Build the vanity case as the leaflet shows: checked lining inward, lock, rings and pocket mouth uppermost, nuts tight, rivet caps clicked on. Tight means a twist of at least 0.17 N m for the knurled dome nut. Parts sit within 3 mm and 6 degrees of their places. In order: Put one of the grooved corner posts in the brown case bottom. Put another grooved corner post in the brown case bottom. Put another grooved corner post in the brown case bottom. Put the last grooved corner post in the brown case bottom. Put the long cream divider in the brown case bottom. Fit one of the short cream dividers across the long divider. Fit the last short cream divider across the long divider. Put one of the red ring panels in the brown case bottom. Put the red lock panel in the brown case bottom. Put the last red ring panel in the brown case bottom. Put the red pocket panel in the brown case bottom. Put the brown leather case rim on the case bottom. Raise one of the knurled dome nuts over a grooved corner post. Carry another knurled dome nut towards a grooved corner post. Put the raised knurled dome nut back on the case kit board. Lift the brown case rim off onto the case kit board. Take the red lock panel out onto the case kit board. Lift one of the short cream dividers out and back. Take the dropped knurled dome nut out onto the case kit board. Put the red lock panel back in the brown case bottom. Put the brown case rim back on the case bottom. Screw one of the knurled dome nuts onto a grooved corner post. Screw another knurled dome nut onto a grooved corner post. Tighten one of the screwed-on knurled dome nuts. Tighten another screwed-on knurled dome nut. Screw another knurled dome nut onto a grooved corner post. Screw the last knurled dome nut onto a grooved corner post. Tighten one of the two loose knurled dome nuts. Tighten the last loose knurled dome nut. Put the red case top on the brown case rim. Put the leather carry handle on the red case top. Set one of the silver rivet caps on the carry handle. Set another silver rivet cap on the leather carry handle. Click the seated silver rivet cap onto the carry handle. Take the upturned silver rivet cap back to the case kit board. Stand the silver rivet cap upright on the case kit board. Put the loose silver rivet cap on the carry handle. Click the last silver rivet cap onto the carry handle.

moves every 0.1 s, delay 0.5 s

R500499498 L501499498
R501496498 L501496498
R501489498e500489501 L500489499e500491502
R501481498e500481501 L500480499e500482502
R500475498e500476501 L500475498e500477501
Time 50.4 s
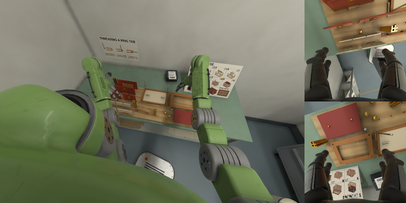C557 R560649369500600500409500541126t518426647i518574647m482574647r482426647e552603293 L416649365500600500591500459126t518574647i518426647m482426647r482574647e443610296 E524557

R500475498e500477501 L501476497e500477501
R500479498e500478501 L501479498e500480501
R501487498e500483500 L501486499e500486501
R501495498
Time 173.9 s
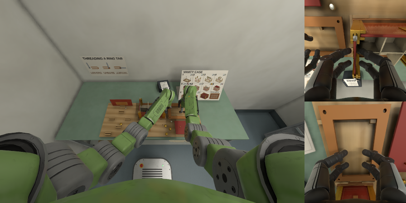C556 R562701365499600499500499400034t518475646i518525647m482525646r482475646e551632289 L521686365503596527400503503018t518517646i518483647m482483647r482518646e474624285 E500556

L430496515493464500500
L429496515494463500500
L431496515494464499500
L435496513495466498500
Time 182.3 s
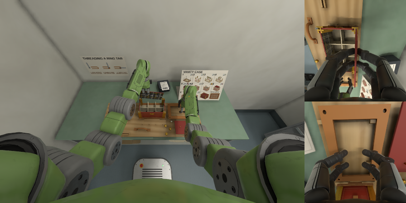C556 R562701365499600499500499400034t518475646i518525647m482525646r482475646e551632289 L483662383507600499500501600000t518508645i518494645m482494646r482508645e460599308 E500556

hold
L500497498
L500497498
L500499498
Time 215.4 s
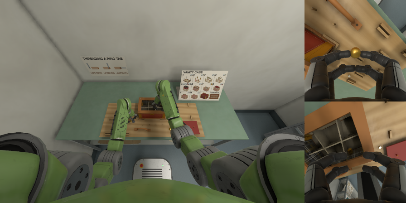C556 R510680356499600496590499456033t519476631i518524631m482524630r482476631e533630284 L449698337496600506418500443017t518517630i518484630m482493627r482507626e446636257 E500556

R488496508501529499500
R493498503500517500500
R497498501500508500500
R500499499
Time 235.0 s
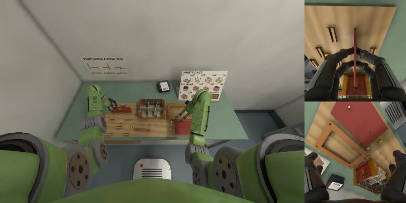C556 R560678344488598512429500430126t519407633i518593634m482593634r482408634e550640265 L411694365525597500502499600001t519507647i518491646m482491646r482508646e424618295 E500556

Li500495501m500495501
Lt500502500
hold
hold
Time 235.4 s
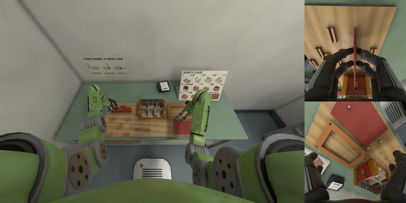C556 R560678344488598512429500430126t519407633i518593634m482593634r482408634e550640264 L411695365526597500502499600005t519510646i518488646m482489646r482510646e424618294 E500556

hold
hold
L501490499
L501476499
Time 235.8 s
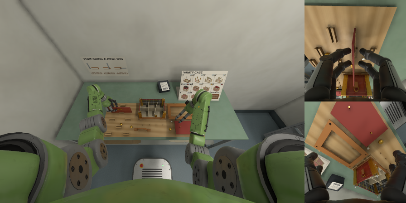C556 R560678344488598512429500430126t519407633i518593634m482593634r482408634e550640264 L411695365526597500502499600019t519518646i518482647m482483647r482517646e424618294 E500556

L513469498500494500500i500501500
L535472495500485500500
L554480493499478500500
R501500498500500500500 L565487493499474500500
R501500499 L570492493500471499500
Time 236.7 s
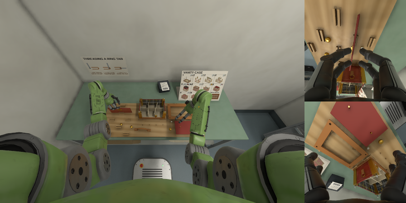C556 R560678343488598512429500430126t519407633i518593634m482593634r482408634e550640264 L423683363524597505483499599018t519517646i518483647m482483647r482517646e432622286 E500556

L548502495500479499500
L543508495500481499500
L548516495500479499500
L554520495500477499500
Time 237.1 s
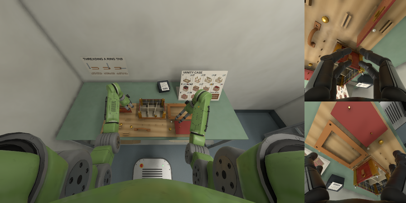C556 R560678344488598512429500430126t519407633i518593634m482593634r482408634e549640265 L455679361518597516439498579018t519517646i518483647m482483647r482517646e446629273 E500556

L556522494500477499500
L547520494501480499500
L533514496501486499500
L518508498500492499500
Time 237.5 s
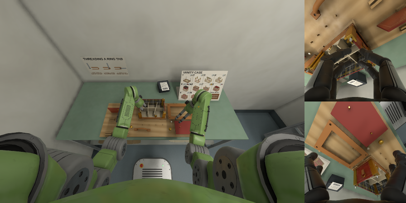C556 R560678344488598512429500430126t519407633i518593634m482593634r482408634e549640265 L477681359512597521417498556018t519517646i518483647m482483647r482517646e453632271 E500556

L507503498
hold
hold
L499499500501500500500
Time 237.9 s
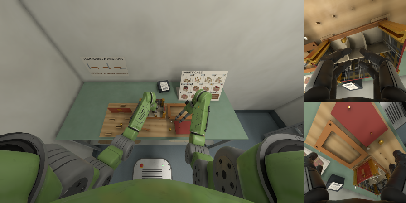C556 R559678344488598512429500430126t519407633i518593634m482593634r482408634e549640265 L498690357505597524404498528018t519517646i518483647m482483647r482517646e460633273 E500556

L499499500
hold
L499504499
L498514500
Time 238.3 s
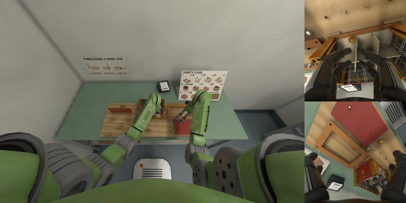C556 R559678344488598512429500430126t519407633i518593634m482593634r482408634e549640265 L501692357505597524403499524018t519517646i518483647m482483647r482517646e461633274 E500556

L498519500501501500500
L498518499
L499511499
L499505499
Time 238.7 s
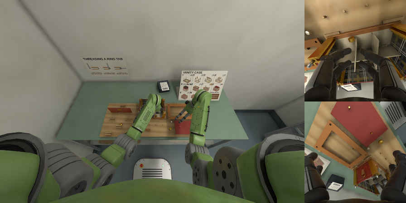C556 R559678344488598512429500430126t519407633i518593634m482593634r482408634e549640265 L501692357505597525403499524018t519517646i518483647m482483647r482517646e461633274 E500556

hold
hold
Lt500496501i500506500m500506500r500496501
hold
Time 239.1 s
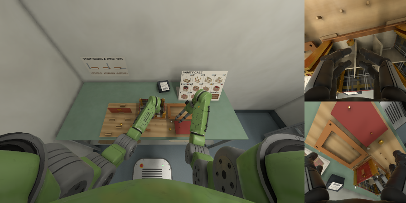C556 R560678344488598512429500430126t519407633i518593634m482593634r482408634e549640265 L501700357505597525403498525018t519517646i518483647m482483647r482517646e461634274 E500556

Lt500495500m500506499r500496500
Lt500494500i500506500m500506500r500494500
Lt500494500i500506500m500506500r500494500
Lt500494500i500506500m500505500
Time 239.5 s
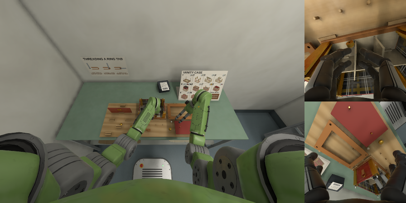C556 R560678344488598512429500430126t519407633i518593634m482593634r482408634e549640265 L501700358505597526403498525017t519517647i518484647m482484647r482517646e461634274 E500556

Li500505499m500505499r500494499
Lt500493497i500509496m500509496r500492496
Lt500483491i500524487m500523487r500477488
Lt500474484i500536475m500535476r500466477
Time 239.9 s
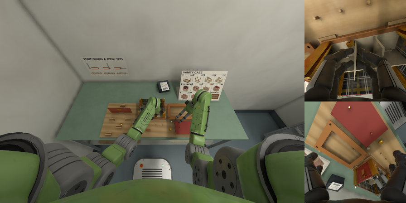C556 R560678344488598512429500430126t519407633i518593634m482593634r482408634e549640265 L501700358505597526403498525003t519510647i518491647m482491647r482511647e461634274 E500556

Lt500473482i500538472m500538473r500463474
Lt500474483r500464475
Lm500537474
hold
hold
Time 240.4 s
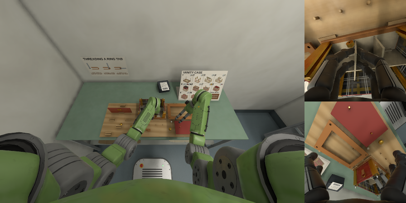C556 R560678344488598512429500430126t519407633i518593634m482593634r482408634e549640265 L501700358505597526403498525000t519508647i518493647m482493647r482508647e461634274 E500556

L499497499
L499494499
L499491499
L499489499
L499485499
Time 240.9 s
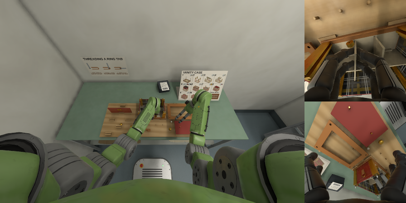C556 R560678344488598512429500430126t519407633i518593634m482593634r482408634e549640265 L501700358505597526403498525000t519506646i518493646m482494646r482507646e461634274 E500556

L499482499
L500478499
L500477499
L500477499
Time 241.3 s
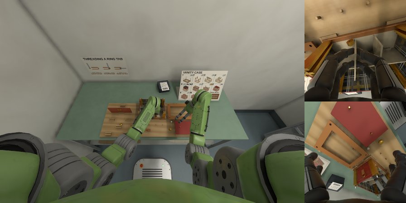C556 R560678344488598512429500430126t519407633i518593634m482593634r482408634e549640265 L501698358505597526403498525000t519506646i518493646m482494646r482507646e461634273 E500556

L499480499
L499487500
hold
hold
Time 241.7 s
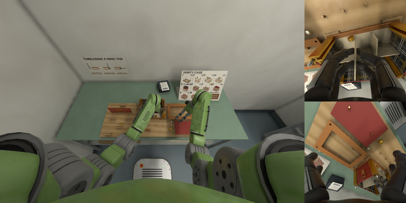C556 R560678344488598512429500430126t519407633i518593634m482593634r482408634e549640265 L501689358505596526403498525000t519506646i518493646m482494646r482507646e461632273 E500556

hold
Rt500501501i500499500m500499500r500500501
Rt500505505i500494504m500495504r500504504
Rt500512509i500488508m500488508r500511508
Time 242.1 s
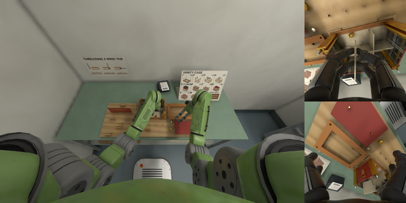C556 R560678344488598512429500430126t519407633i518593634m482593634r482408634e549640265 L501683358505596526403498525000t519506646i518493646m482494646r482507646e461631274 E500556

Rt500517511i500484511m500484511r500517511
Rt500514509i500485509m500485509r500515509
hold
hold
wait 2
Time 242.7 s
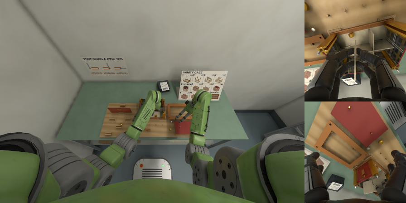C556 R560678344488598512429500430126t519415640i518586639m482586639r482413639e549640265 L501683358505597526403498525000t519506646i518493646m482494646r482507646e461631274 E500556

R494498500499493499500t500506499i500494500m500493500r500506500 L499483498
R487497502499485498500t500511499i500488500m500488500r500511500 L498467498
R479496504499476498500t500511500i500488500m500487500r500512500e499499505 L489460498500499500500e497487502
R474496505498469497500t500510500i500488500m500488500r500511500 L475463496
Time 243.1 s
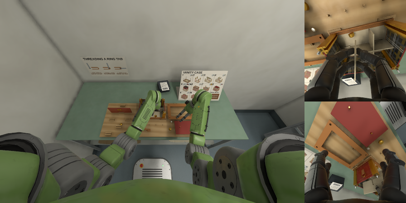C556 R560678344488598512429500430126t519426647i518574646m482574646r482426646e549640265 L501683358505597526403498525000t519506646i518493646m482494646r482507646e461631274 E500556

R471495506498465496500t500507500i500488500m500488500r500511500 L454474493499497499500
R470494506498464495500t500506500i500488500m500487500r500511500 L438486491499496499500
R470494505499464495500t500505500i500488500m500488500r500511500 L430494489499496500500
R470495505500464496500t500506500i500488500m500488500r500511500 L430499489500496500500
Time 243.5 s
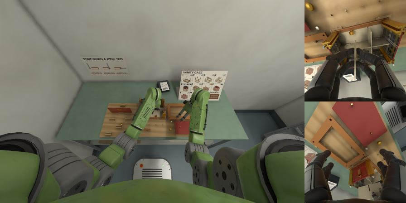C556 R556677344488599509440500420115t519434646i518565647m482565647r482434647e549639266 L500675357505596526403498525000t519506646i518493646m482494646r482507646e461630274 E500556

R471496505501464496500t500508500i500488500m500488500r500512500 L434507489499496500500
R471495505501464496500t500509500i500488500m500488500r500512500 L440512490499496501500
R472495505502464496500t500509500i500488500m500488500r500512500 L456512493500497501500
R472496505503465497500t500509500i500488500m500488500r500512500 L472509495500498501500t500475484i500538472r500465476
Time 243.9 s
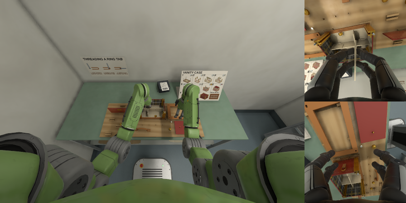C556 R543676347492600500494499400090t519444647i518550647m482549646r482449647e545636273 L476665354505597526402500520000t519506646i518493646m482494646r482507646e452629268 E500556

R471497505503465497500t500509500i500488500m500488500r500512500 L486505497
R471497505503464497500t500511500i500495500m500495500r500511500
R472497504504464498500t500512500i500495500m500495500r500506500
R473497504504465499500t500512500i500497500r500504500
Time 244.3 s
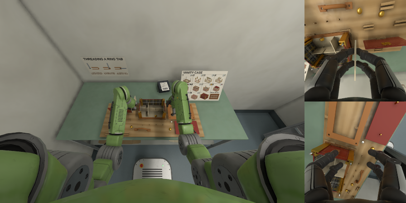C556 R531674350499600499545499411066t519454647i518536647m482535646r482462647e541633277 L453669351505597525401501515000t519506646i518493646m482494646r482507646e447631261 E500556

R473498504504466499500t500502499i500494499m500495499r500505499
R475498504504468499500t500510497i500481494m500482494r500518494
R479499503504473500500t500504500i500499500m500500501r500501500
R484500502503479501500t500508499i500493498m500493498r500508498
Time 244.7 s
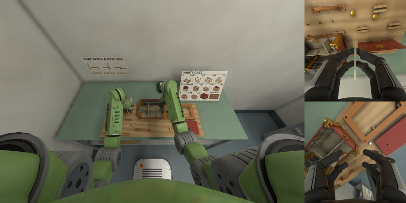C556 R519673353503600504584499446044t519467647i518527647m482526646r482475647e536631278 L449671350504597525401500514000t519506646i518493646m482494646r482507646e446631260 E500556

R487501501503483501500t500500502i500509503m500509503r500491503
R489504501502484500500t500499501
R492513500502489500500i500507502
R495523500501494501500
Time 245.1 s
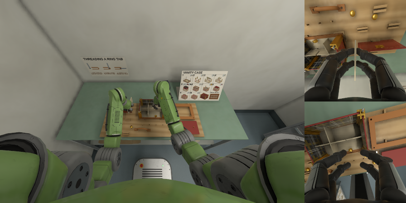C556 R508673355502599510600499490022t519477645i518514644m482514644r482486644e532630278 L449671350504597525401500514000t519506646i518493646m482494646r482507646e446631260 E500556

R498529500
R500529499501499500500 L500499499
R501523498
R501514499
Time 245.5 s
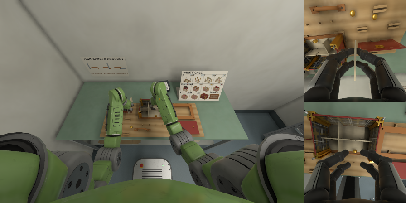C556 R503675356499599513599499513029t519477647i518522646m482522646r482478647e531631278 L449671350503597525401500514000t519506646i518493646m482494646r482507646e446631260 E500556

R501506499
hold
hold
hold
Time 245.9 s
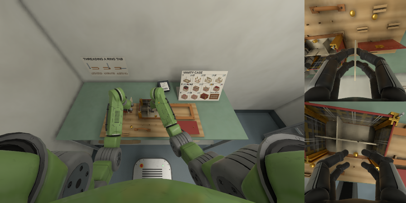C556 R502687356499599514599499515031t519476647i518523647m482523647r482477647e532634276 L449671350503597525401500514000t519506646i518493646m482494646r482507646e446631260 E500556

hold
hold
R502500499 L501500499
hold
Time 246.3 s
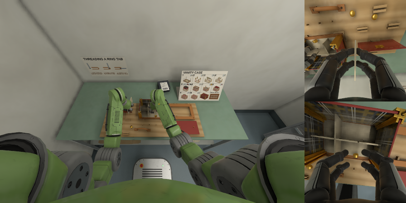C556 R502689356498599514599500515031t519476647i518523647m482523647r482477647e532634276 L449671350503597525401500514000t519506646i518493646m482494646r482507646e446631260 E500556

L501499499
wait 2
R500507500 Li500539471
R500515500499500501500
R500519499
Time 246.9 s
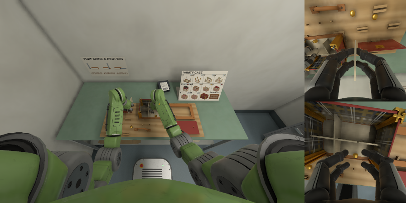C556 R503689356498599514599500515031t519476647i518523647m482523647r482477647e532634276 L449671350503597525401500514000t519506646i518493646m482494646r482507646e446631260 E500556

R500519499
R500520499
R500519499
R500519498
R501518498
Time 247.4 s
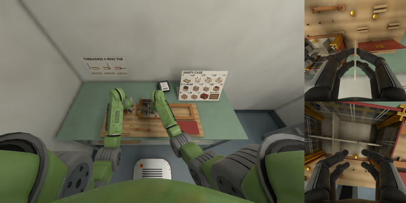C556 R503693357498599513599500515031t519476647i518523647m482523647r482477647e532635276 L449671351503597525401500514000t519507646i518493646m482494646r482507646e446631260 E500556

R501514499
R501509500501500500500
R500505499
hold
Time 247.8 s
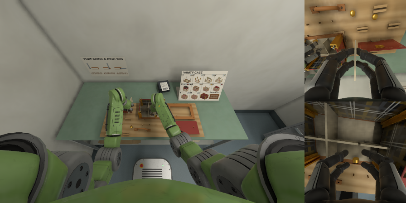C556 R502702356498599513599500515031t519476647i518523647m482523647r482477647e532636276 L449671350503597525401500514000t519507646i518493646m482494646r482507646e446631260 E500556

hold
hold
Rt500505500i500495500m500495500r500505500
hold
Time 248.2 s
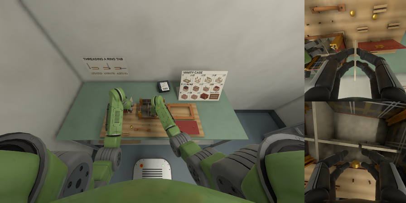C556 R503708356498599513599500515031t519476647i518523647m482523647r482477647e532636276 L449671350503597525401500514000t519507646i518493646m482494646r482507646e446631260 E500556

Rt500505500i500495500m500495500r500506500
Rt500505500i500495500m500495500r500506500
Rt500505500i500495500m500495500r500506500
Rt500505500i500495500m500499500r500501500
Rt500505500i500495500r500500499
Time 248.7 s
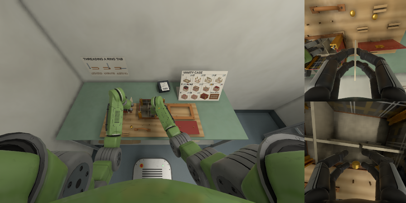C556 R503708356498599514599500515027t519479647i518522647m482521647r482479647e532636276 L449671350504597525401500514000t519507646i518493646m482494646r482507646e446631260 E500556

Rt500505500i500495500m500500499
Rt500505500i500495500
Rt500505500i500495500
Rt500505500i500494500
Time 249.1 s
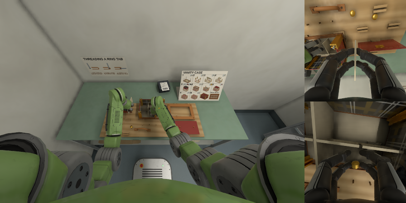C556 R503708356498599514599500515015t519485647i518516647m482518647r482483648e532636276 L449671350503597525401500514000t519507646i518493646m482494646r482507646e446631260 E500556

Rt500503500i500497500
Rt500503498i500495497m500494498r500506498
Rt500506496i500490494m500488496r500512496
Ri500491495r500511496
